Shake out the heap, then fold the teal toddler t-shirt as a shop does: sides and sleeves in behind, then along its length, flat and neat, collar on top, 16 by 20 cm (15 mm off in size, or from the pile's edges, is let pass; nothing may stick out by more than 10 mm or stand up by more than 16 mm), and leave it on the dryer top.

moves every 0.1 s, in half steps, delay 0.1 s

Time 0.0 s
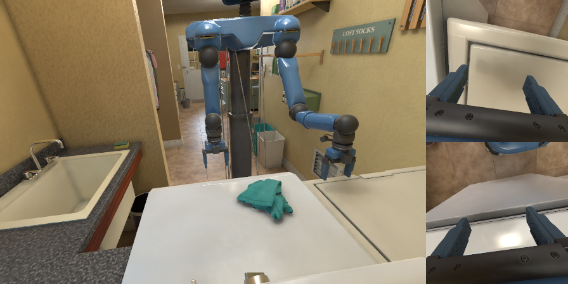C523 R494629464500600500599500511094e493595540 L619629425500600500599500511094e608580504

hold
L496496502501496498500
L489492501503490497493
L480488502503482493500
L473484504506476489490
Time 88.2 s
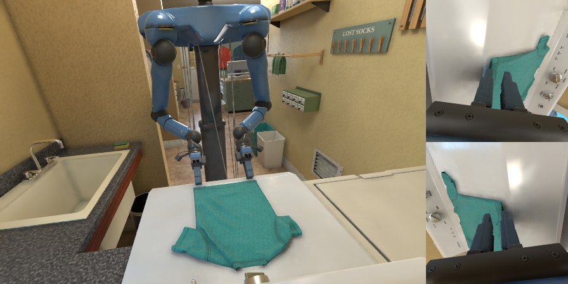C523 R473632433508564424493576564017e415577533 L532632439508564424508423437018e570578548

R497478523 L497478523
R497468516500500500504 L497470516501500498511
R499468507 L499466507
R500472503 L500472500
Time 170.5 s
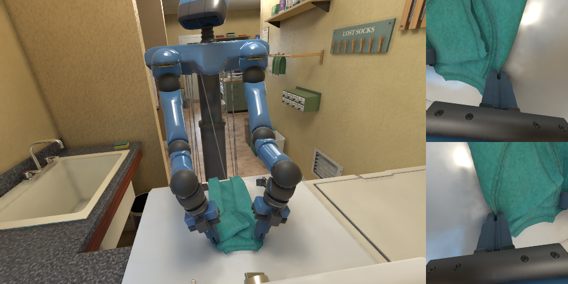C523 R492636362532595501595468502004e456593439 L525636363468595498595532504004e546587443

hold
hold
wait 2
R503496493501500496500 L501494493500500503500
R504490483501500493500 L504488483501500506500
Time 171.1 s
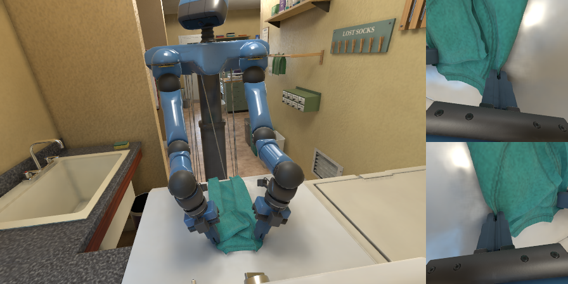C523 R492636362534594501594466502004e456593439 L524636363466594498594534504004e547587444

R504488470501500493500 L508488471499500507500
R507490459501498493500 L510492462499500507500
R509492456499496492500 L508492458499498507500
R507492459498496493500 L508492461499498507500
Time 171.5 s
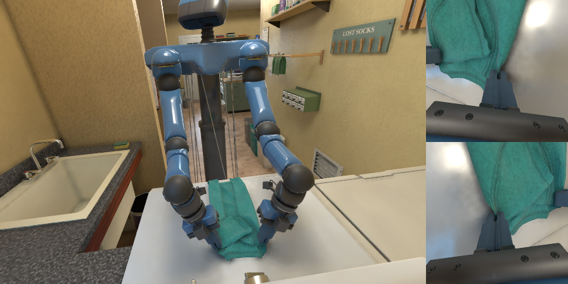C523 R493634355539592502592461503004e455587433 L526634356461592498592539504003e549579438

R504492475498494490500 L509492476495502509500
R503490490496492486500 L506490492492506514500
R502488501493490484500 L502490501489508517500
R502484504491488480500 L501486506489510517500
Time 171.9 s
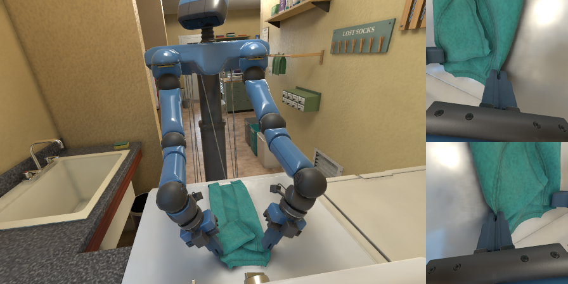C523 R494632350547588502588453509004e454579428 L527632351453588496588547501003e552569433

R499486507491488480500 L501486508491510518500
R499486507492490481500 L500484510491510518500
R500488510494492485500 L498488512492508514500
R498490509496494489500 L500490510494506511500
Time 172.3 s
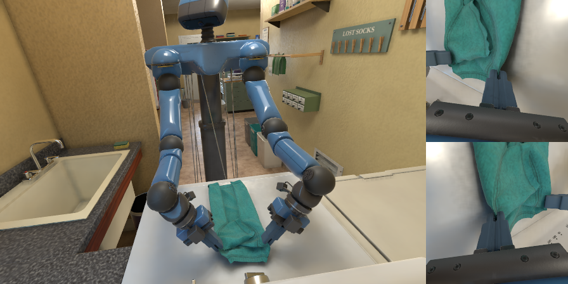C523 R494629351559581500580443519004e451584430 L527629353442581493581558490003e555575436

R499494507498496493500
L500498503499502502500
hold
hold
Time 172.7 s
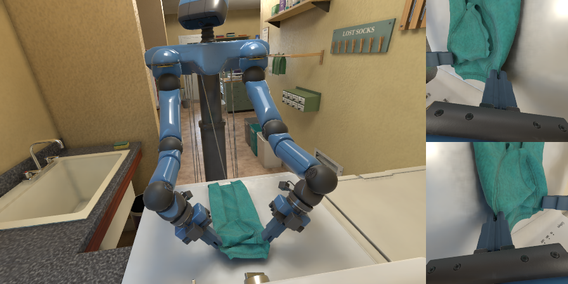C523 R494628352562579500577440522004e449586432 L527628354439579493579560487003e556578438

hold
R500496503495496496500 L500496503495502503500
R498492506489492491500 L501492506488506508500
R497488510484488485500 L501490511483510512500
R497486513481486482500 L500486513479514514500
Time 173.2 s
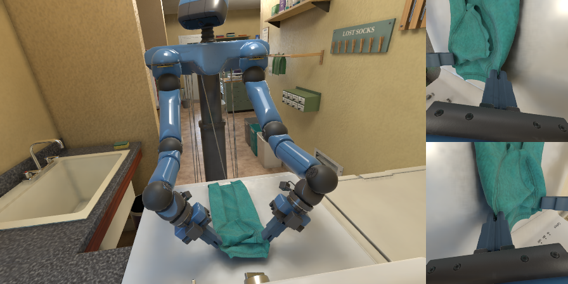C523 R494627353564577499574439526004e449588433 L527627354436577491577562483003e557580439

R497486513479486481500 L499484514476514517500
R497486513481484479500 L499484514476514517500
R497484513481484479500 L500486516478514515500
R497484513479484481500 L500486516478514515500
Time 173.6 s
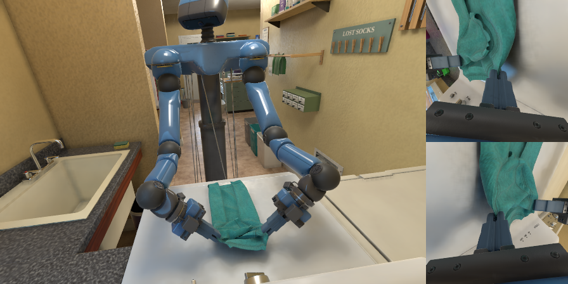C523 R493625355574567496562434543004e445593437 L527624357427567486567566465003e559588445

R500484516478486482500 L500484516475514516500
R499484514478486482500 L500482516476514514500
R497484516477486484500 L499484517474512513500
R497482516474488484500 L499484517471510510500
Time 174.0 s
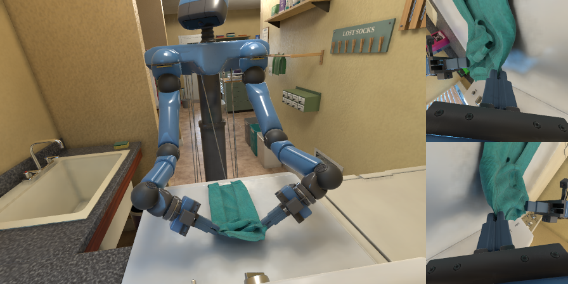C523 R493621359584554494545436562004e442598442 L528620361417554482553564445003e562594451

R499484517474490484500 L499484517471510510500
R499482517474490484500 L499482517471510510500
R498482519473488486500 L501482518471508510500
R498484519473488486500 L499482520473508509500
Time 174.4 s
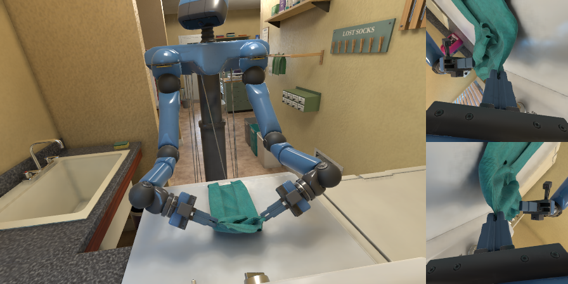C523 R493617362589544492535445576004e441602446 L527617364413544478545555430003e562598455

R498482519474490484500 L498482522473510509500
R498480519474490484500 L498482522471510510500
R498480522474490484500 L498482522471510510500
R497480523473488486500 L497480523470510509500
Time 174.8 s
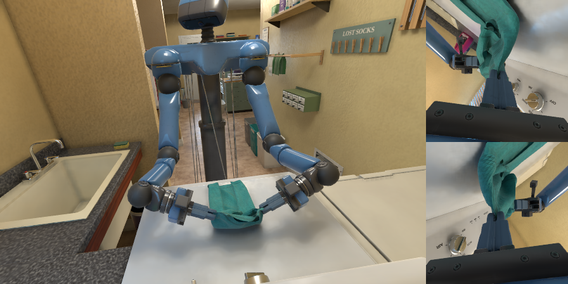C523 R492614366594533491523458588003e440605450 L527613369409533476537542417003e563602460

R498480524473488486500 L497478526471510507500
R499478527473490489500 L499478527471508507500
R497476529473490489500 L499478530471508505500
R498474532472488487500 L498476532471508505500
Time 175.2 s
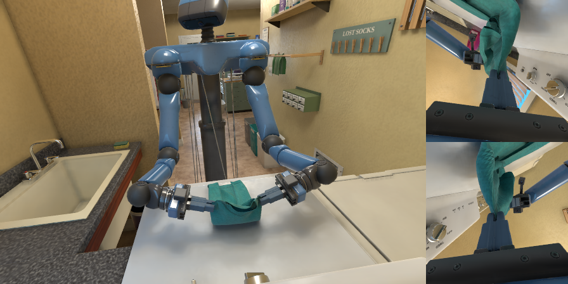C523 R492609372598521493511478597003e439608455 L527609375405520476528522406003e563607466

R497476533470488489500 L497474533471510505500
R497476533472490490500 L497474536471510505500
R497478526479492494500 L497478529476506504500
R498484519487494494500 L498486519485504503500
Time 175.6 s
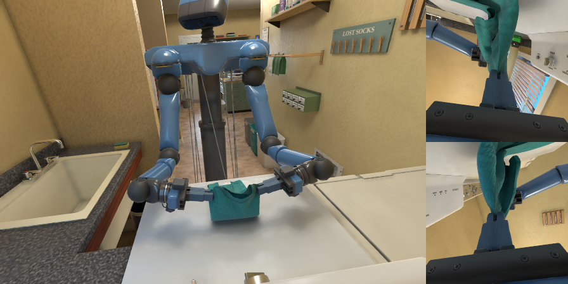C523 R491604378599513497503497600003e439610458 L527604381403513479522503402003e562609470

R500492510493496497500 L500492510492502501500
R500498503
L500500500
hold
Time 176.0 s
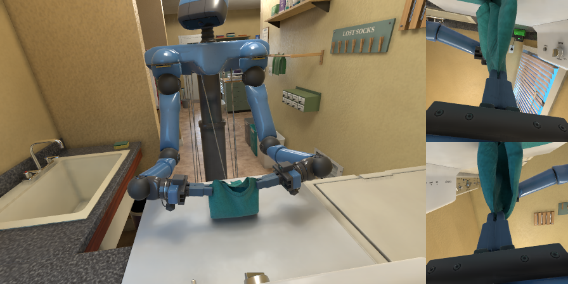C523 R491602381599511499500503600003e439611459 L526602384403510479520496402003e562610472

hold
hold
hold
hold
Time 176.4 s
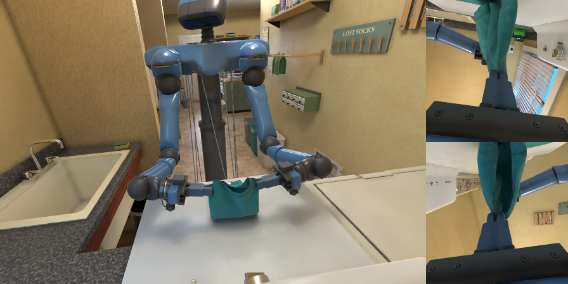C523 R491602381599511500500503600003e439611459 L526602384403510480520496402003e562610471

hold
hold
hold
hold
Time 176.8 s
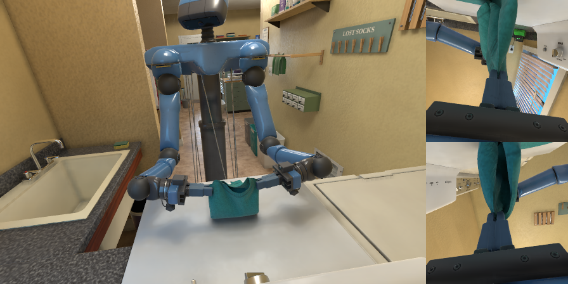C523 R491602381599511499500503600003e439611459 L526602384403510480520496402003e562610471

hold
hold
hold
hold
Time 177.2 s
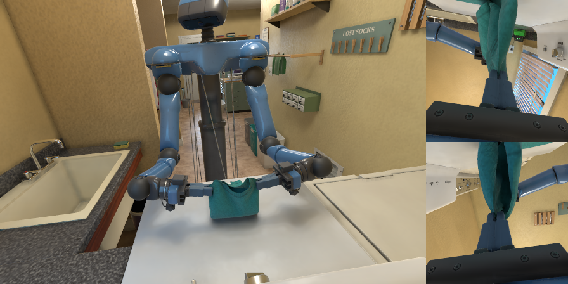C523 R491602381599511499500503600003e439611459 L526602384403510480520496402003e562610471

hold
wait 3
R501504493507504501500 L501504493507498501500
R501512483515506504500 L501510483516496500500
R502516476523508506500 L503516474524494499500
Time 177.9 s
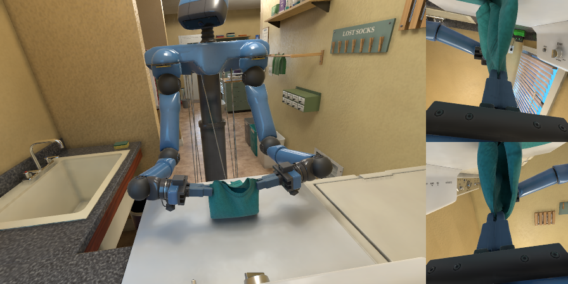C523 R491602380599511499501501600003e439611459 L526602383403511479521499402003e562610471

R503520471529510508500 L502522468531492497500
R502524468531512509500 L503522467534490496500
R502522468531512509500 L504522470532490498500
R501520473532512508500 L503520471532490498500
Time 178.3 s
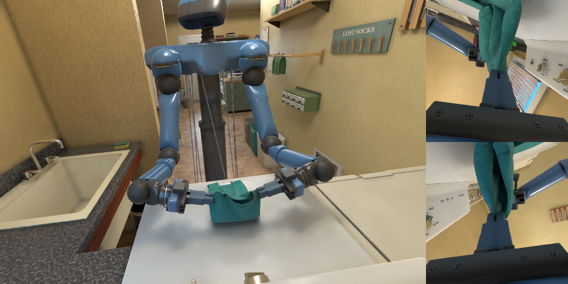C523 R491607374598517494509480598003e439609456 L527607377404517477526519405003e563607467

R502520476534512509500 L504520473532490498500
R503520474531512512500 L503520474534488496500
R503520474530512514500 L502520476533488493500
R502520478530512514500 L502520476532490492500
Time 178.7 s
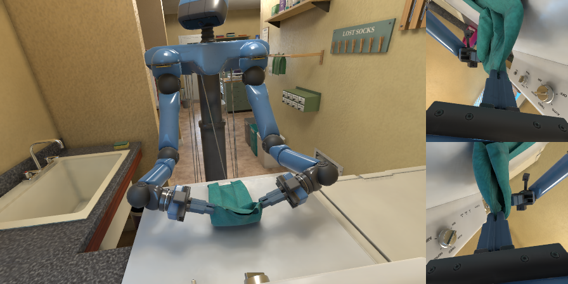C523 R492611368596526491519459589003e439606452 L528611370407525475534541416003e563604462

R501518480530512514500 L503520477533490491500
R501520480532512515500 L502518478533490491500
R501518480532512515500 L502518478532490492500
R501520480530512514500 L503518480532490492500
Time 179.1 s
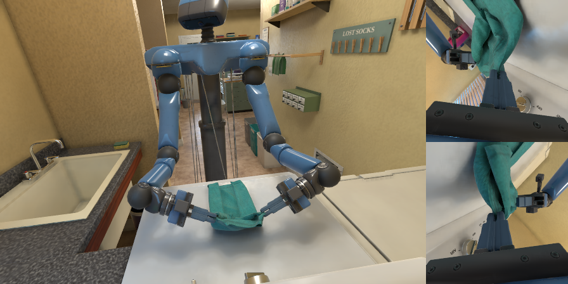C523 R492616363592538490532442575003e440603448 L528616365411538476543558431003e563600457

R502518481530512514500 L502518481533490491500
R501518483530512514500 L501518483533490491500
R501518483529512515500 L501518483530490491500
R501520483527514517500 L501520483530488488500
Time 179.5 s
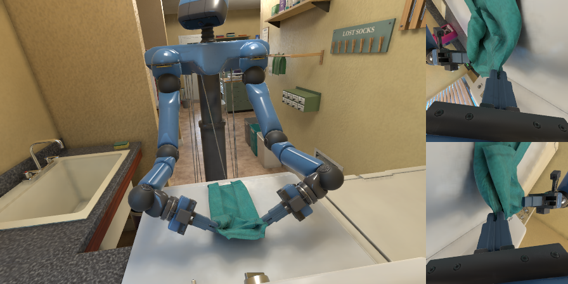C523 R492620358587549492544430556003e442599443 L528620361415549480552570451003e562594451

R501522483525514520500 L501522483530486485500
R501522483525516520500 L501522483528486484500
R501522486525516520500 L501520483527486483500
R501522486524516522500 L501520483527486483500
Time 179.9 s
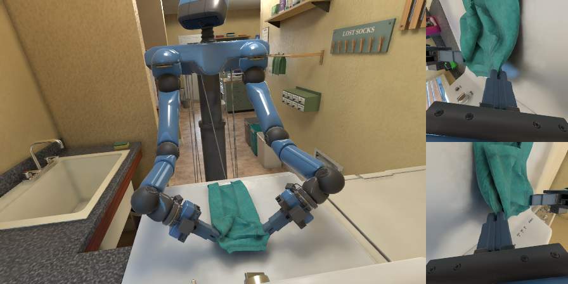C523 R493625355579561495559428536003e444594437 L528625357422561485563573472003e561587445

R501520486524514522500 L501520486525486484500
R500516490517512517500 L502516488521488486500
R499510494511510512500 L501512493513492490500
L500506497507496495500
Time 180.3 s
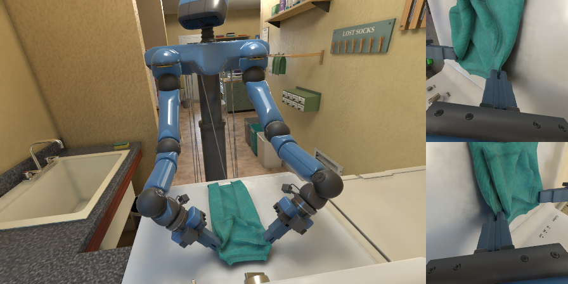C523 R493630352569573499572433517003e447587432 L529629354432572490573568492003e559579439

R502500501503500503500
hold
R500498500500500500500
hold
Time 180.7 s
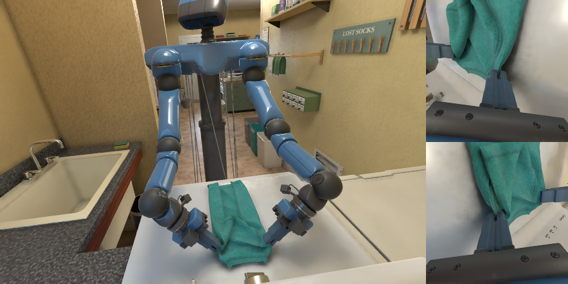C523 R493630351567575500574434514003e448586431 L528630353433574491575566495003e558577437

hold
L503504500505496497500
L504510498511492493510
L501510498508494496507
